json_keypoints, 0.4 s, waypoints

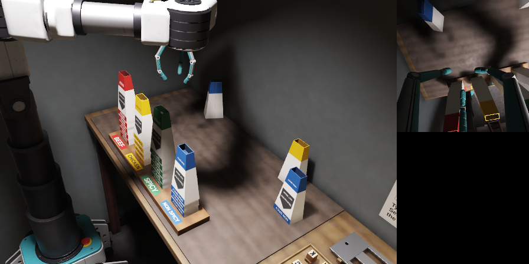R 507 -100 1086, -4 0 -100, -70 -72 2, 69, tips 0 -40 199, 36 20 200, -35 20 200. Base. Camera -37 -1039 1616, 46 67 -58, 84 -55 3
{"arm": {"points": [511.3, -100.2, 1205.9, 537.7, -68.0, 1085.0, 475.9, -131.6, 1087.0], "thumb": [0.0, -40.4, 199.3], "index": [35.6, 20.3, 199.8], "middle": [-35.5, 20.5, 199.8]}, "base": [0.0, 0.0, 0.000]}

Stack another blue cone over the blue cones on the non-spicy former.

{"arm": {"points": [577.4, -89.0, 1175.3, 625.4, -71.6, 1058.0, 537.5, -82.1, 1054.0], "thumb": [0.0, -40.2, 199.3], "index": [35.5, 20.2, 199.9], "middle": [-35.3, 20.5, 199.8]}}
